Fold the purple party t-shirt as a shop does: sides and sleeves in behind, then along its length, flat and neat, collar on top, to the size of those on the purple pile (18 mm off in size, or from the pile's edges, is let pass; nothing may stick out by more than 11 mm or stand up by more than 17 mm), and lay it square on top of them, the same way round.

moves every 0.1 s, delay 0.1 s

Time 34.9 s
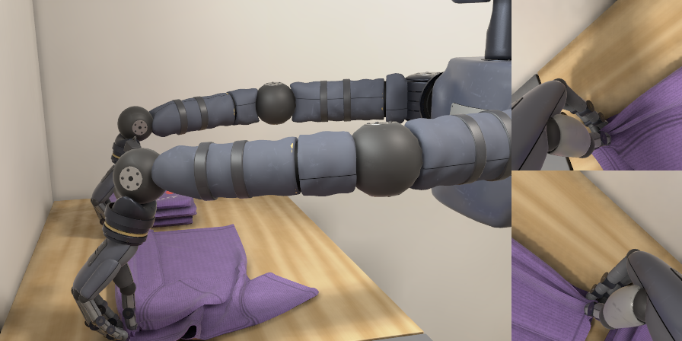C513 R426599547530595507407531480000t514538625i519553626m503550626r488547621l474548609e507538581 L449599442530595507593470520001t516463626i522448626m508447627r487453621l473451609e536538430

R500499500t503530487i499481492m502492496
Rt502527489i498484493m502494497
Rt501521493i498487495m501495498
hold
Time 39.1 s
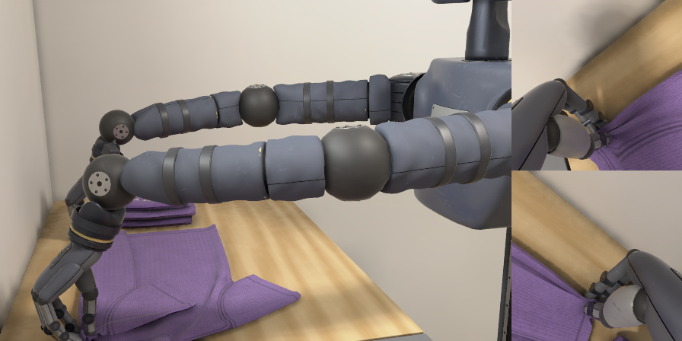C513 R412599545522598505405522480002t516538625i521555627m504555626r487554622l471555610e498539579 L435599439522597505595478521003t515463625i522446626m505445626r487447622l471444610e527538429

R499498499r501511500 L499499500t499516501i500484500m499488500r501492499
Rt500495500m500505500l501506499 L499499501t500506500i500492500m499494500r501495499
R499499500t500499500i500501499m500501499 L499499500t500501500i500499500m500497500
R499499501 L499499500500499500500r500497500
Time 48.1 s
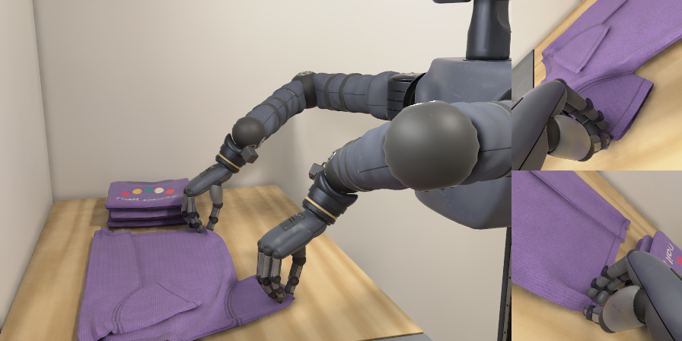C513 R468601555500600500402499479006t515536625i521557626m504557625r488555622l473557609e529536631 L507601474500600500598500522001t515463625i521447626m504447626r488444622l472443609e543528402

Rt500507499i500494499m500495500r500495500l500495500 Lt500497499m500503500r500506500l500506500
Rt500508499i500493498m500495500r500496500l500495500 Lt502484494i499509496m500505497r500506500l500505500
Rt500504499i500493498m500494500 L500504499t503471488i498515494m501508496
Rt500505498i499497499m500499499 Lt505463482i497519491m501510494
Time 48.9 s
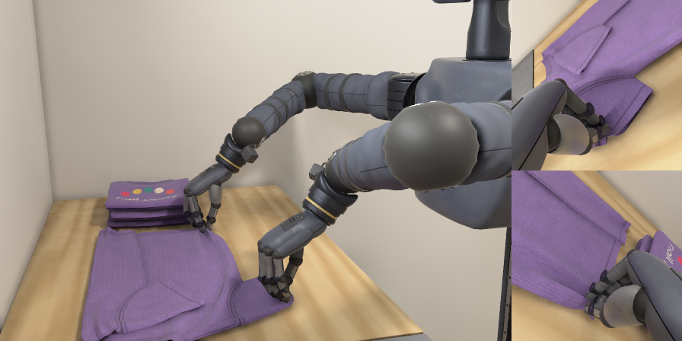C513 R468601555500600500402500478000t515540625i522552626m504551625r488547622l473549609e529536631 L507601474500600500598500521000t514453623i522453625m502449626r488454622l472451609e543529403

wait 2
Rt505534483
hold
R499505501 L500504499
hold
Lm503511495
R499504501
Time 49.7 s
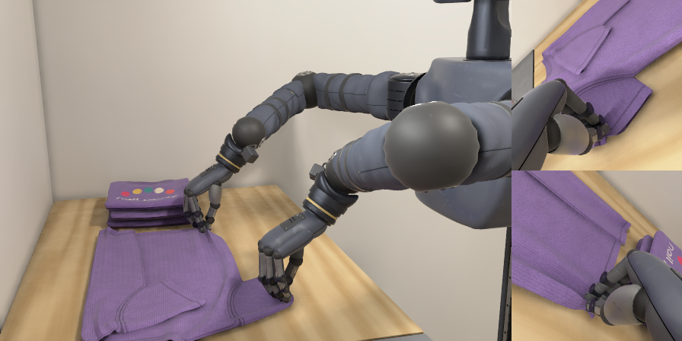C513 R468601555500600500402500478000t514542625i521552626m505551625r488547622l473549609e529536631 L507601474499600500598501521000t514452623i521451625m503449626r488454622l472451609e543529403

hold
L499504500
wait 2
R499503500501500499500 L499501500
R499502500502500499500 L499498500501500498500
R499500500504500498500 L498494500m501512494
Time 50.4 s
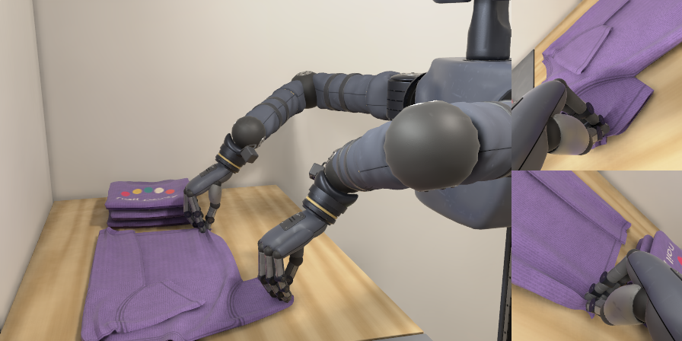C513 R468601555500600500402500478000t514543625i521552626m505551625r488547622l473549609e529536631 L507600474500600500598500521000t513453623i521452625m504448626r488454622l472451609e543528402

R499498500505500497500 L497488499501500498500
R498497499505500497500 L496485499501500497500
R498495499506500497500 L495484499501500496500
R498494499506500497500 L494483499501500497500
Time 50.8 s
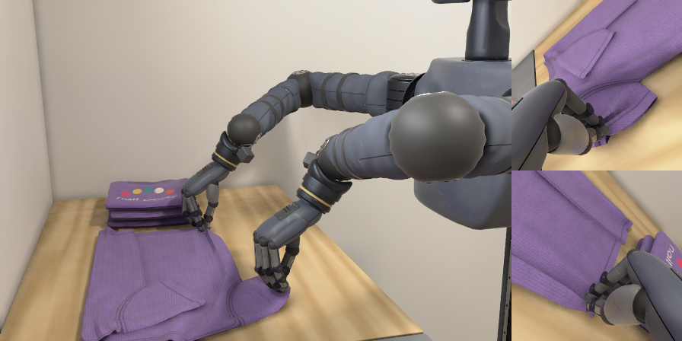C513 R468600555504600507402506479000t514543624i521552626m505552625r488547622l473549609e526535629 L506595474504600501598496521000t512452622i521453624m502449626r488454622l472451609e544526401

R498494498506500497500 L493484498501500497500
R497494498506500497500m500490495 L492485498500500497500
R497495498506499497500 L490485498500500497500e502489500
R496495499506499497500 L489486498501500497500e502489501
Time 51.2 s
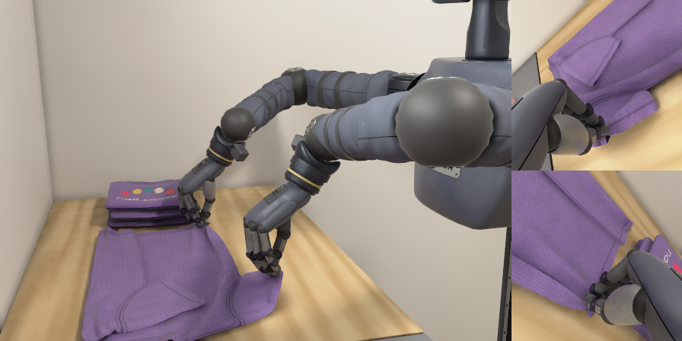C513 R467597555509598516403512479000t514544624i521552626m504552625r488547622l473549609e522533625 L502589473509600502597491521000t512452622i521453624m502449626r488454622l472451609e545522401

R497495499506499497500 L488487498501500497500
R496496498506499498500 L487488497
R496497498506499498500 L486488497500500498500
R496496498506500497500 L486489497501500497500
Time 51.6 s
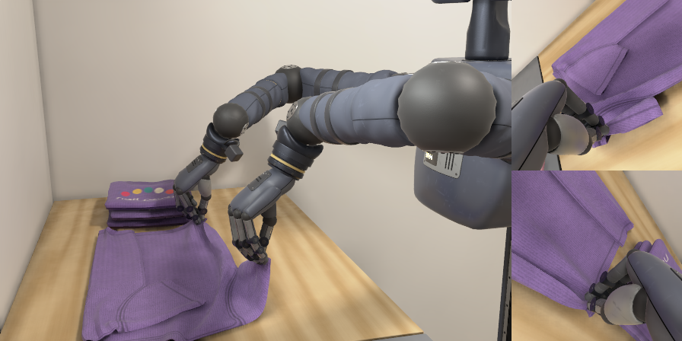C513 R465595554512596525404517479000t514544624i521552626m504552625r488547622l473549609e518531621 L497583472512599503597487521000t512452622i521453624m502448626r488454622l472451609e546518401

R496496498506500497500 L485491497501500497500
R495497498505499497500 L484492497500500497500
R495498498505499497500 L484493497500500497500
R495498499505499498500 L484493497501500498500
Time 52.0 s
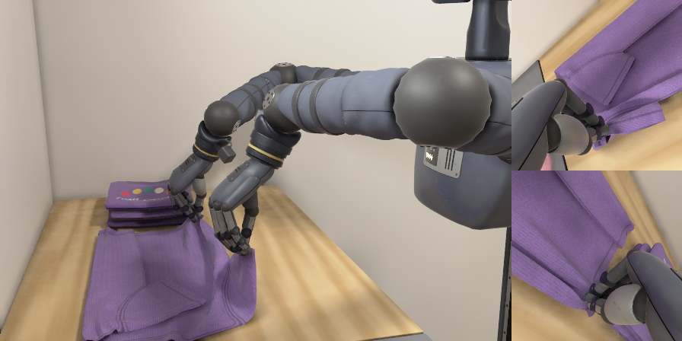C513 R463593554516593533405524480000t514545624i521552626m504552625r488547622l473549609e514530616 L491579470517598504596482521000t512452622i521453624m502448626r488454622l472451609e545517402

R495498499506498498500 L484494496501500498500
R495498498505498497500 L483495496501500498500
R495499498504499497500 L483497496500500498500
R495499499503500497500 L483499497500500497500
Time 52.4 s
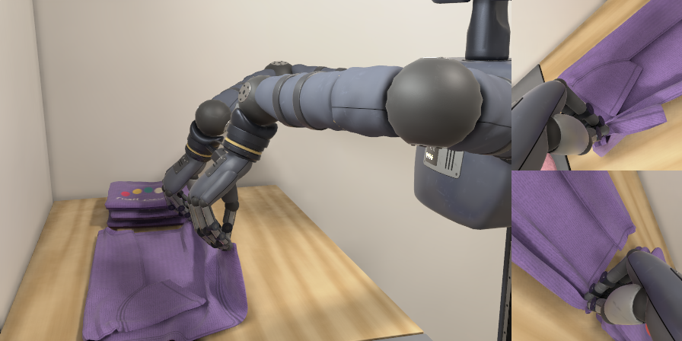C513 R461593554519590540406529480000t514545624i521552626m504552625r488547622l473549609e511528611 L483576469521598505595479521000t512452622i521453624m502448626r488454622l472451609e544517404

R495499499502500497500 L483499497501500497500e494499508
R494499498501500497500 L482499496501500498500
R495500498501500497500 L482499495500500498500
R495500499501500496500 L483500496500500498500
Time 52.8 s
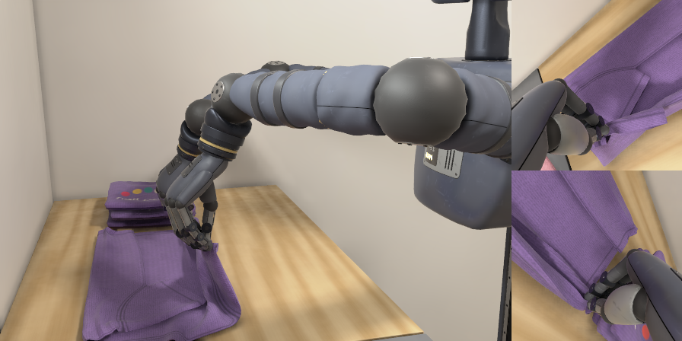C513 R459592553522588543408533480000t513545624i521552626m503552625r488547622l473549609e509528608 L477576467524597506595475521000t512452622i521453624m502448626r488454622l472451609e541517407

R494501499501500496500 L483501497501500498500
R495501499501500497500 L483503497501500498500
R495501499501500497500 L483504496500500497500
R495501499501500497500 L483505496500500497500
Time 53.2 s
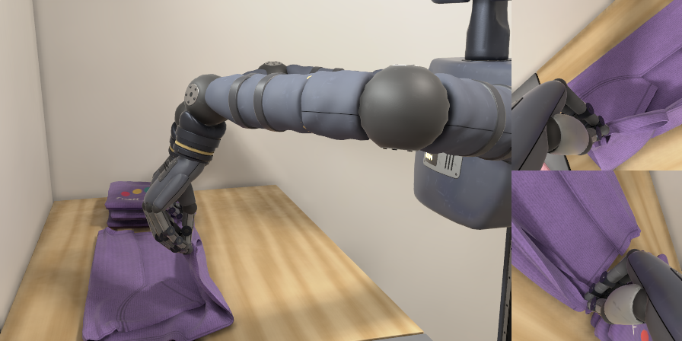C513 R457592553528585544410539481000t513545624i521552626m503552625r488547622l473549609e507528605 L469577465529596507593471520000t512452622i521453624m502448626r488454622l472451609e538519411

R495502499501500496500 L483506497501500498500
R495503499501499496500 L484507497501500498500
R495502499501500496500 L484507496501500498500
R496502499501500496500 L485509497500500498500
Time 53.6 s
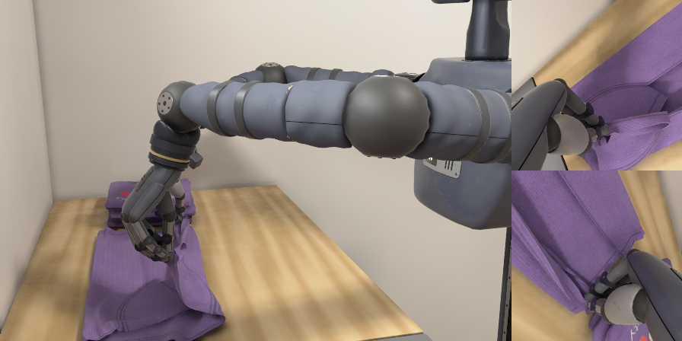C513 R455593552532583545412544481000t513545624i521552626m503552625r488547622l473549609e505529601 L462579464532594507592467520000t512452622i521453624m502448626r488454622l472451609e534522416

R495503499501500497500 L485510497500500497500
R495504499501500497500 L486511497501500497500
R496504499501500496500 L487512497501500498500
R497504499501500496500 L488513497500500498500
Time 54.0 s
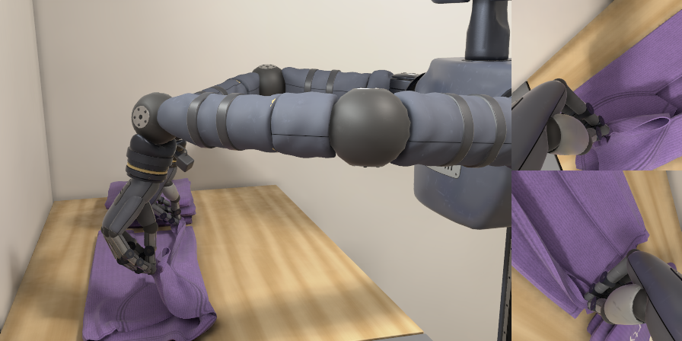C513 R453595552537580547415549482000t513545624i521552626m503552625r488547622l473549609e504529598 L455584463537593509591462519000t512452622i521453624m502448626r488454622l472451609e530526422

R497504499501500496500 L489514498500500497500
R497505499500500496500 L490515498501500497500
R497505500501500496500 L491515498501500497500
R498505500501500496500 L493516499500500497500
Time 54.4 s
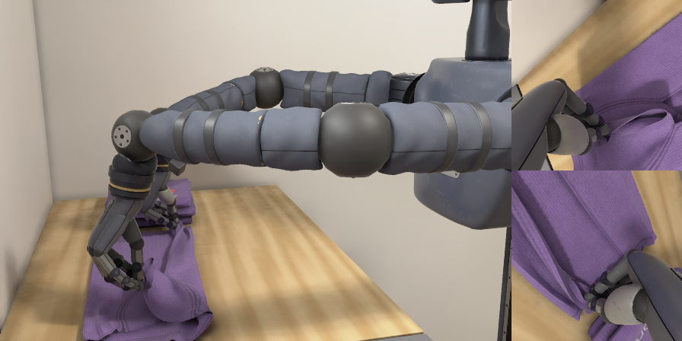C513 R452597552542578547418555483000t513545624i521552626m503552625r488547622l473549609e502531594 L451590462541591509589458519000t512452622i521453624m502448626r488454622l472451609e527531429

R498505499501500495500t506530484 L495516499500500497500
R498505500501500496500 L496515499
R499505500501500497500 L497513499500500498500
R500503500500500498500 L499510500
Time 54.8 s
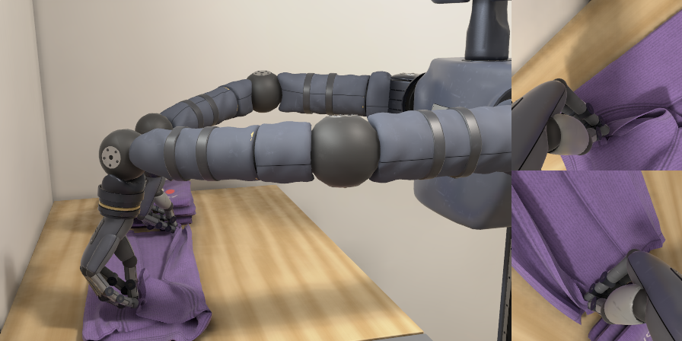C513 R451599551547574548422560484000t513546624i521552626m503552625r488547622l473549609e501532590 L449597461545589510587454519000t512452622i521453624m502448627r488454622l472451609e525536435

R500502500500500499500 L499506500500500499500
hold
L500501500
hold
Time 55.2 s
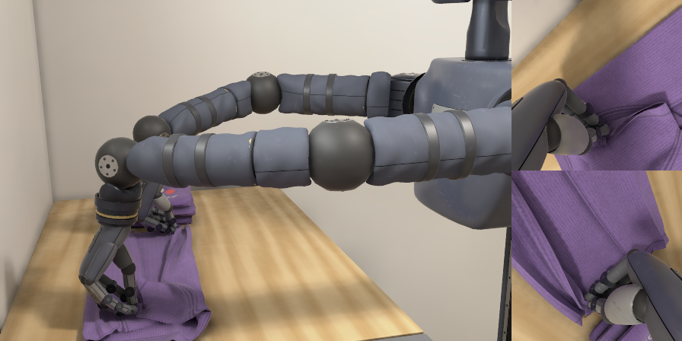C513 R451599551548573549423561484000t513546624i521552626m503552625r488547622l473549609e500533589 L448599461546588510586453519000t512452622i521453624m502448627r488454622l472451609e524538438

hold
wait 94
R500498499500499501500i498481491 L500498500501500501500t507474486r500499500
R500495499499499503500t505519490i499491496m501495497r499504500l499504501 L500496500500499502500t506484492i499508496m502506496r499495500l499496501e501493493
R500494499498500505500t503499498i500503499m501505499r499513501l499512501 L500495500500499503500t504504500i500493501m502494499r499488500l499489501
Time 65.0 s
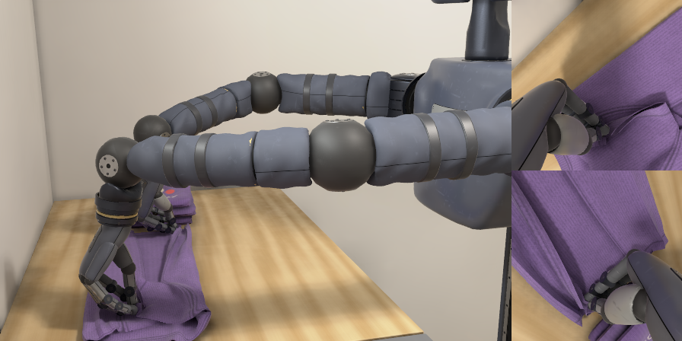C513 R451599551547574549422560483000t513546624i521552626m503553626r488547622l473549609e501533589 L448598461545589510587454519000t512452622i521453624m502448627r488453622l472451609e525538438

R500494500498500506500t502484501i500511500m501511500r500516500l500516500 L500495500499500503500t503519502i501484501m501488499r500484501l500482501
R500495500499500505500t502481501i499512499m500512500r501510500l500511500 L499496499499500502500t503521502i500486501m501488499r501490500l501489499
R499496500499500505500t502483501i499512499m500509500r501508500l501506499 L499496500500500502500t503516502i500488500m501491500r501492500l501495499
R499497500499500504500t500494500i500506500m500503500r500504500l500504499 L499497500500500502500t501506501l501496499
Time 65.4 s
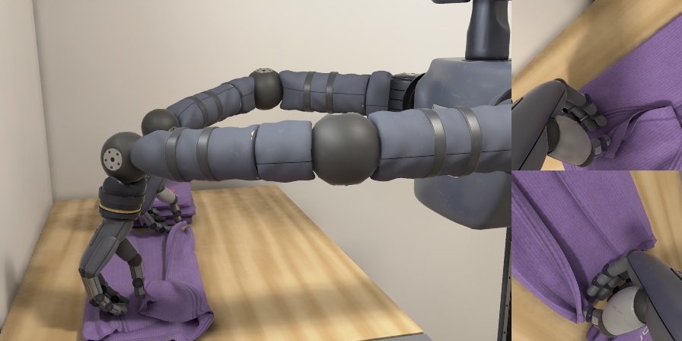C513 R451597551541578547418554482018t515530624i521563625m504564625r488563622l472565610e502531593 L448597461542590509588457520017t515470624i521438626m504436625r488438622l472435610e525535435

R500497500500500503500i500502500 L500497500t500501500i500497500m500499500
Rt500501500 L500498499500500501500l500498500
Ri500499500
L500500500
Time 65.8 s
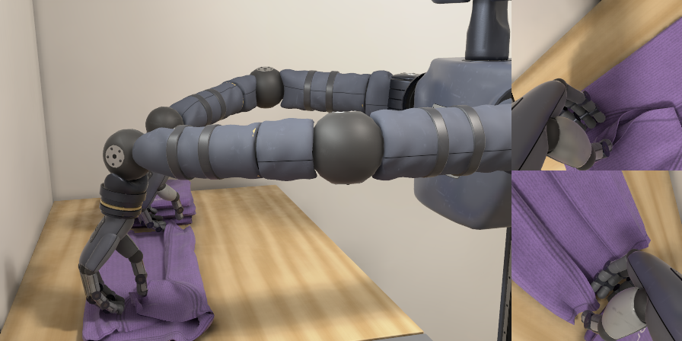C513 R450596551538580547416550482024t515527624i521566625m504566625r487566622l472568609e502531594 L448596461540591509589459520023t515472624i521434625m504434625r488434622l472432609e526534433

hold
hold
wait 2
R499500499499500502500 L499500500499500501500
R497500499499500503500 L498500499499500502500
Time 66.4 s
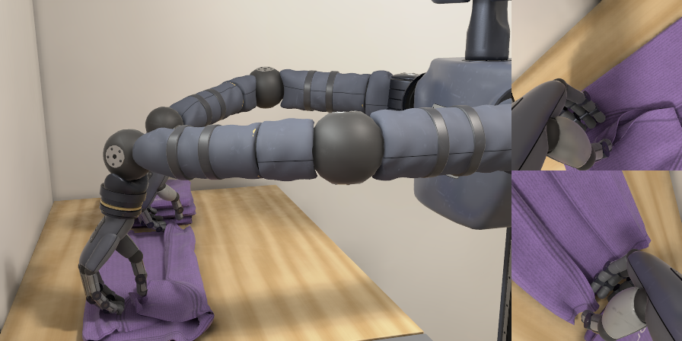C513 R450596551538580547416551482024t515527624i521566625m504566625r487566622l472568609e502531594 L448596461540591509589459519023t515472624i521434625m504434625r488434622l472432609e526534433

R496500499499500505500 L496499499499500504500
R494500498498500507500 L494499499499500506500
R492499497498500509500 L493500499498500507500
R491499497498500510500 L491500498498500507500
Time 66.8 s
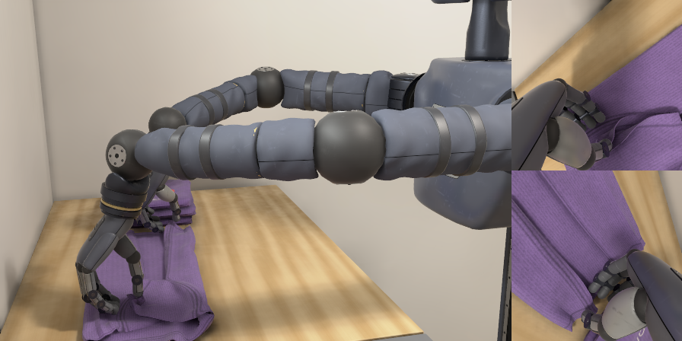C513 R448596550532583545412544481024t515527624i521566625m504566625r487566622l472568609e503531596 L446596461535593508591464520023t515472624i521434625m504434625r488434622l472432609e526534432

R490500497498500510500 L490500498498500508500
R489500496498500510500 L489500497499500508500
R487500496498500509500 L488500497499500507500
R485500496498500507500 L486500497498500507500
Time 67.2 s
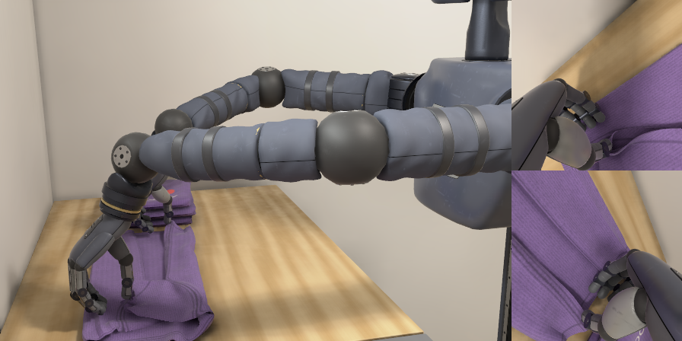C513 R443596549519589542407530480024t515527624i521566625m504566625r487566622l472568609e504531597 L441596460524597505595475521023t515472624i521434625m504434625r488434622l472432609e527534430

R484500496499500507500 L485500498498500507500
R485500495499500507500 L486500497499500507500
R490499496498500507500 L490499497499500507500
R495498496497500507500 L494499498499500507500
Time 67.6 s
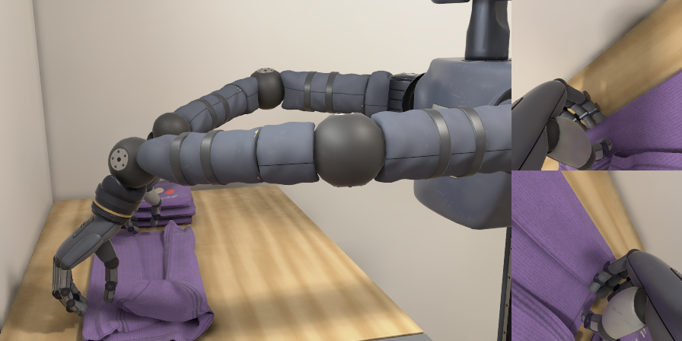C513 R436596547510591540404520479024t515527624i521566625m504566625r487566622l472568609e503532596 L434596458514599503597486521023t515472624i521434625m504434625r488434622l472432609e526535432

R498496497497500506500 L497496499499500505500
R499494497496500504500 L498493500499500503500
R499490498495500503500 L499490500499500503500
R499487499495500503500e504493507 L500488500499500503500e501490495
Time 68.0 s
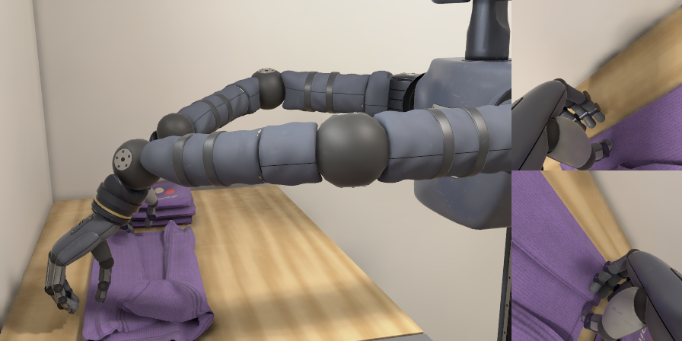C513 R434595545502593536403510478024t515527624i521566625m504566625r487566622l472568609e504532598 L432595458507600501597493521023t515472624i521434625m504434625r488434622l472432609e527534430

R500483498496500504500 L500484500500500503500e501488496
R501481498496500504500 L500482500500500503500
R500482499496501503500 L500482500
R500484500496500502500 L500485500499500501500
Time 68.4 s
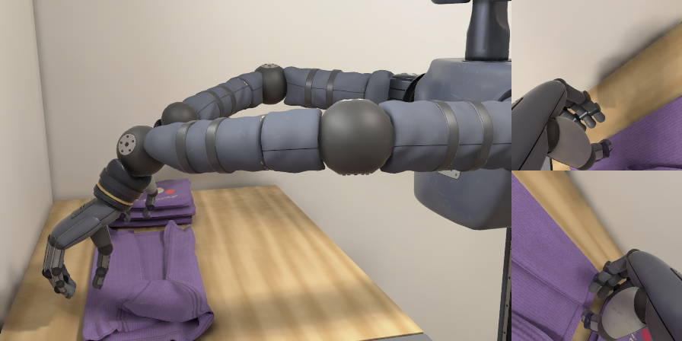C513 R434588544497596529403504478024t515527624i521566625m504566625r487566622l472568609e505529601 L432588458502600500598498521023t515472624i521434625m504434625r488434622l472432609e528530428

R500489500497500501500 L500488500499500501500
R500492500498500501500 L500492500500500501500
L500496500
hold
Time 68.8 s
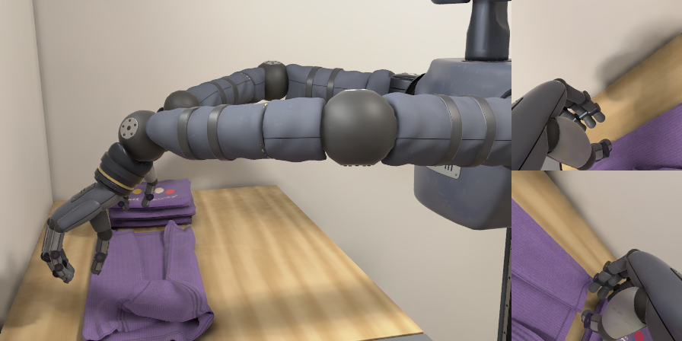C513 R434583544495597525402500478024t515527624i521566625m504566625r487566622l472568609e506528603 L432583458500600500598500521023t515472624i521434625m504434625r488434622l472432609e528527427

R500500500
hold
R501500500 L501500500
R504500501500500501500 L506499500500500501500
R508500501499500502500 L513499500500500502500
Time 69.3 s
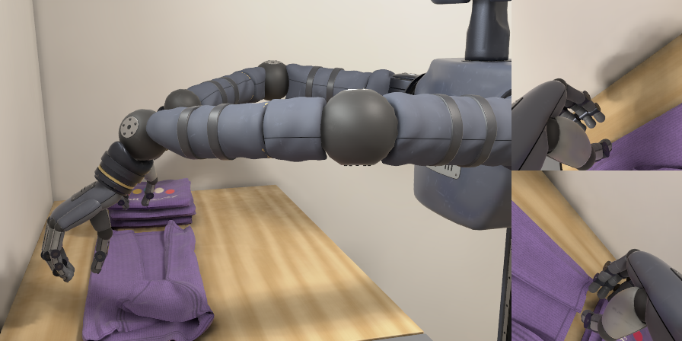C513 R434583544495597525402500478024t515527624i521566625m504566625r487566622l472568609e507527603 L432583458500600500598500521023t515472624i521434625m504434625r488434622l472432609e528527427

R514499502497500502500 L522499501499500503500
R519499503495500502500 L529500502499500504500e513488475
R523500503495500503500 L535500502499500504500
R525502503494500504500 L538500501499500504500
